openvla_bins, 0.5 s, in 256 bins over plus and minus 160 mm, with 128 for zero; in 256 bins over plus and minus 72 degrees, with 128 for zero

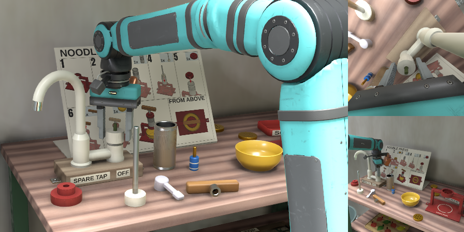R -139 43 1285, -4 96 28, -99 -8 14, 53. Camera 515, 4 -96 -29

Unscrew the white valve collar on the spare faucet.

128 128 129 129 112 123 5
